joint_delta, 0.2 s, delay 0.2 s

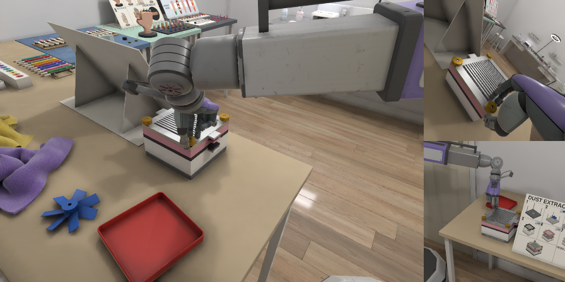R joints -21 80 148 -36 -86 102, 668 124 879, 1 1 -100, 24 -97 -1, 30, tips 15 25 121, 24 70 123, 6 70 123, -8 31 78, -18 33 70. Torso joints 695. Base. Camera 391 517 1216, 40 -71 -58, -85 -52 5

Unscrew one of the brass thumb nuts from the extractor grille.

R529511587634254881499t500500500i500500500m500500500r500500500l500500501 B500500500
